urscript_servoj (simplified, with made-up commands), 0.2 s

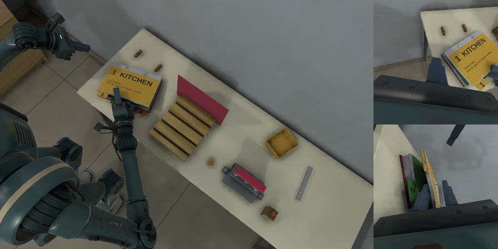R joints 5 41 -47 112 -137 -1 -99, 420 -44 862, 65 76 -9, 10 3 99, 29. L joints 18 28 -23 125 -149 81 12, 481 139 923, 62 -33 -71, -47 -89 1, 0. Torso joints 396. Base. Camera 185 -458 1755, 30 14 -94, 57 -82 6
right: servoj([0.0881, 0.7107, -0.8177, 1.9541, -2.3942, -0.0132, -1.7275])
right: rq_move(188)
left: servoj([0.3156, 0.4935, -0.3978, 2.1749, -2.6038, 1.4116, 0.2099])
left: rq_move(255)
set_torso([0.396])
set_base([0.000, 0.000, 0.0000])

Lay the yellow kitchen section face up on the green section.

right: servoj([0.0528, 0.6658, -0.7048, 2.0209, -2.3716, 0.2489, -1.6777])
right: rq_move(177)
left: rq_move(254)
set_base([0.000, 0.000, 0.0001])
